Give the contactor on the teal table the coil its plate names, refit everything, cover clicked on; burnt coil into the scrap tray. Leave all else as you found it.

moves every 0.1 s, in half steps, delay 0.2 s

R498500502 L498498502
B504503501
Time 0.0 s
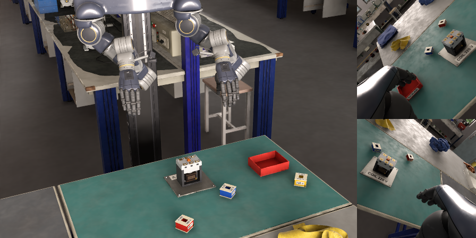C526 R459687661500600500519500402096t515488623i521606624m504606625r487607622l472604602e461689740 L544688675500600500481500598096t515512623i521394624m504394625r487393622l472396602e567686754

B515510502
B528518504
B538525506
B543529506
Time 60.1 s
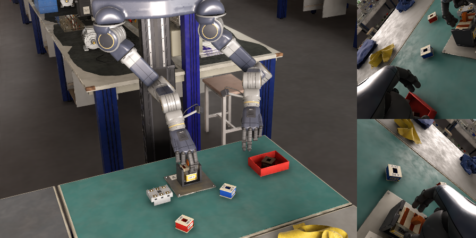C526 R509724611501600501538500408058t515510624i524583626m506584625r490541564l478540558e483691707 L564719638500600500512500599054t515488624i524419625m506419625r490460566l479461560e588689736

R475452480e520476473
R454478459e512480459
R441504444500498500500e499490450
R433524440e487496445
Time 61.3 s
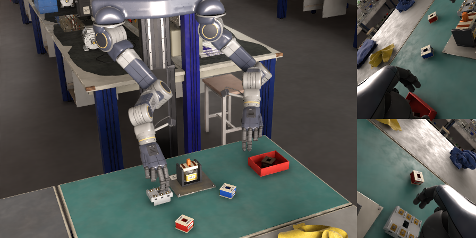C526 R483727586500600500539500408067t515505624i524588626m506588625r490541565l478539559e479687684 L564719637500600500512500599054t515488624i524419625m506419625r490460566l479461560e588689736

hold
hold
hold
R498510502t500503500i500499500m500499500
R498524504500498500500t500508500i500497500m500496500r500500499l501500499
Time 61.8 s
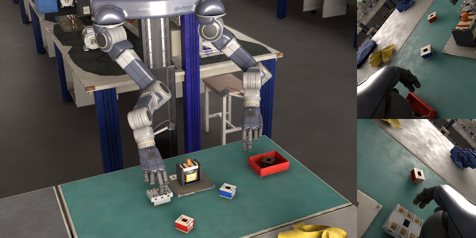C526 R483728585500600500539500408067t515505624i524588626m506588625r490541565l478539559e478687684 L564719637500600500512500599054t515488624i524419625m506419625r490460566l479461560e588689736

R498538504t500503500i500499500m500499500r500500501l501500500e496506502
R500542502t500508500i500496500m500496500r500500499l500500499
R500536502t500504500i500496500m500495500r500500501l500500501
R498524502t500504500i500495500
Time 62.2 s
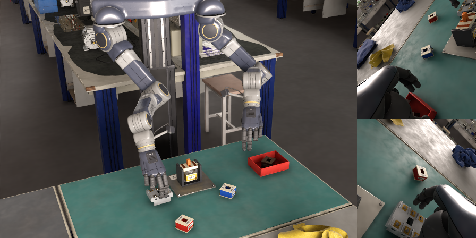C526 R483735586500600500539500408060t515510624i524586626m506586625r490541566l479539559e477688685 L564719637500600500512500599054t515488624i524419625m506419625r490460566l479461560e588689736

R496512502t500498500i500495500m500495500
Rt500497500i500495500m500495500
Ri500495500m500495500
Ri500495500m500495500
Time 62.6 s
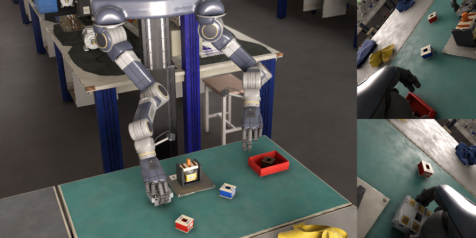C526 R483739586500600500539500408051t515513624i524580626m506580625r490541566l479539560e476689685 L564719637500600500512500599054t515488624i524419625m506419625r490460566l479461560e588689736

Ri500495500m500495500
Ri500494500m500498500
Rt501510499i500497499m500497499
Rt501523497i499493498m500493497r500500497l500500497
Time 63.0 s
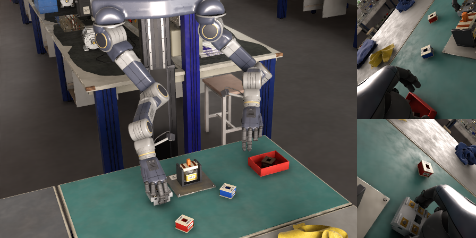C526 R483739586500600500539500408049t515510624i524575626m506575626r490541566l479539560e476689685 L564719637500600500512500599054t515488624i524419625m506419625r490460566l479461560e588689736

Rt502534493i498487497m500487496
Rt502533493i498485497m500486496r500500497l501500497
Rt503533492i498482496m499483495r500500497l501501498
Rr500500497l501501498
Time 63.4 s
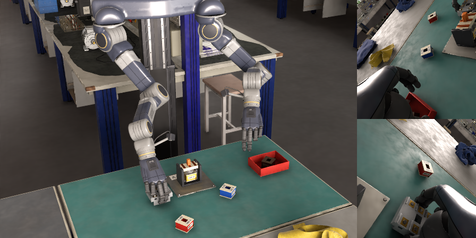C526 R483739586500600500539500408046t515514624i523575625m506575625r490541563l479539557e476689685 L564719637500600500512500599054t515488624i524419625m506419625r490460566l479461560e588689736

R500492500r500500497l500500498
R500478500m500484495r500500497l500500498
R498458502
R498438504t502533492r500501497l500501498
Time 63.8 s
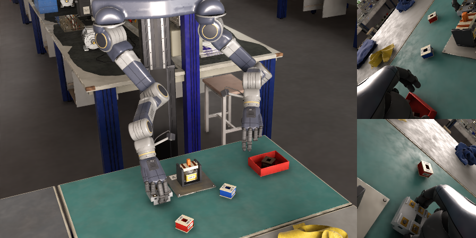C526 R483737585500600500539500408045t515514624i523574625m506574625r490540560l479540554e477689685 L564719637500600500512500599054t515488624i524419625m506419625r490460566l479461560e588689736

R500424502e521476489
R502420504e523472487
R502422506i499483496r499501499l500501498e521474489
R504422508e519474489
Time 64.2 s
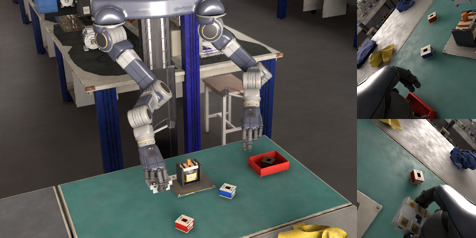C526 R483723586500600500539500408045t515514624i523574625m506574625r490541557l479541552e480685684 L564719637500600500512500599054t515488624i524419625m506419625r490460566l479461560e588689736

R511420515e520474493
R519418523r500501499e524474499
R534436538e525482518
R553464555
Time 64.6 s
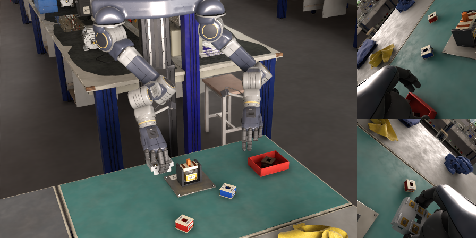C526 R486705589500600500539500408045t515514624i524574625m506574625r490542556l478542551e485680683 L564720637500600500512500599054t515488624i524419625m506419625r490460566l479461560e588689736

R564486568
R568496572
R562510568
R553528557e499518556
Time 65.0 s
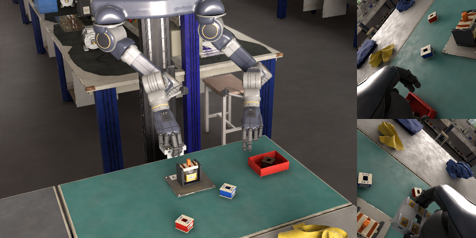C526 R500701602500600500539500408045t515514624i524574625m506574625r490543556l478542551e489682695 L564719638500600500512500599054t515488624i524419625m506419625r490460566l479461560e588689736

R538548540e491522546
R519562521502500500500e482526529
R504562508e479524515
R500546504e483516509
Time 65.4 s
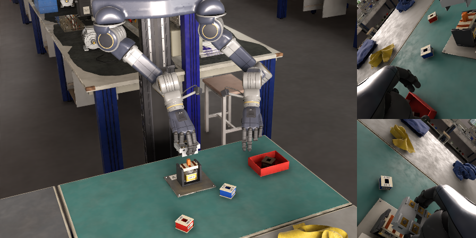C526 R509711611500600500539501408045t515514624i524574625m506574625r490543556l478542551e487687705 L564719638500600500512500599054t515488624i524419625m506419625r490460566l479461560e588689735

R498526502e492510506
R498510502
hold
hold
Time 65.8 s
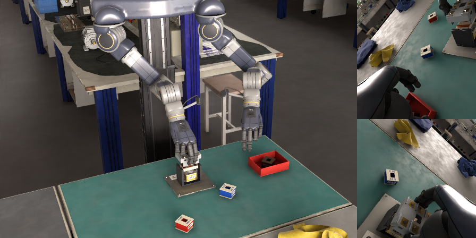C526 R509718611500600501539501408045t515514624i524574625m506574625r490543556l478542551e484690707 L564719637500600500512500599054t515488624i524419625m506419625r490460566l479461560e588689735

hold
R498500500
R500502500498500500500
R500506500
R498512502
R498516502
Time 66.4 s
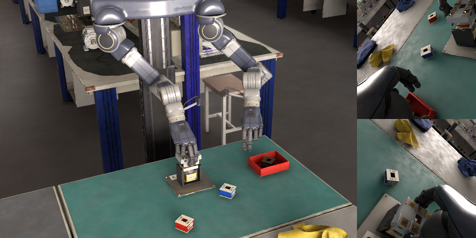C526 R509718611500600500539500408045t515514624i524574625m506574625r490543556l478542551e484690707 L564719637500600500512500599054t515488624i524419625m506419625r490460566l479461560e588689735

R498516502
R498516502
R498516502
hold
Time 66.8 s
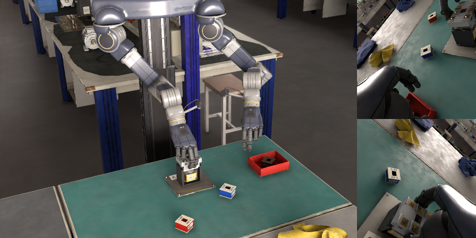C526 R509722611500600500539500408045t515514624i524574625m506574625r490543556l478542551e482691707 L564719637500600500512500599054t515488624i524419625m506419625r490460566l479461560e588689735

hold
hold
hold
R498510502
R496520504
